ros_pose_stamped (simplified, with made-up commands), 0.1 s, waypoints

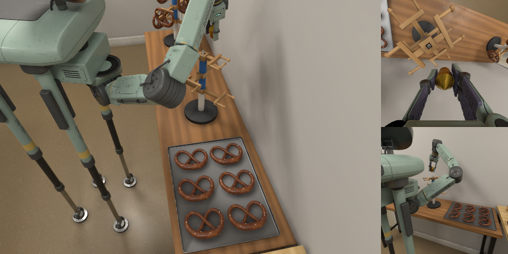R 607 171 383, 4 34 -94, -46 84 28, 31. Base. Camera 637 -739 871, -8 66 -74, 99 12 0
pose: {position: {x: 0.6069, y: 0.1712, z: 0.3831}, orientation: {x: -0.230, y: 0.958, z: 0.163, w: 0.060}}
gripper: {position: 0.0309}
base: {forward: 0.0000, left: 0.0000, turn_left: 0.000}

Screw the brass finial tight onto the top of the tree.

pose: {position: {x: 0.5983, y: 0.1601, z: 0.3781}, orientation: {x: -0.283, y: 0.951, z: 0.116, w: 0.051}}
gripper: {position: 0.0214}
base: {forward: 0.0005, left: -0.0002, turn_left: 0.000}
